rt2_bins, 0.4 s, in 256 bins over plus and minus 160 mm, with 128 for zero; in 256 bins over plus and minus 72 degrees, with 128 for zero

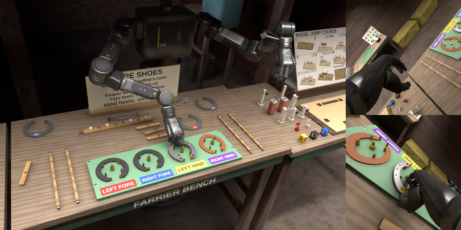R 507 -133 21, 0 0 -100, 99 10 0, 10, tips 17 29 108, 18 63 109, 6 45 63, -10 43 56, -22 42 51. L 520 363 303, 0 0 -100, -94 34 0, 34, tips 15 -22 125, 23 -71 125, 7 -72 126, -10 -40 66, -21 -39 60. Base. Camera 1401 -616 920, -72 37 -59, 40 91 7

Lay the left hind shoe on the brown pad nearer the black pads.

0 128 129 128 128 128 128 202 127 122 128 127 134 127 128 127 132 128 128 131 128 128 130 128 128 128 128 128 128 164 128 128 128 128 128 128 128 128 128 128 128 128 128 128 128 128 128 128
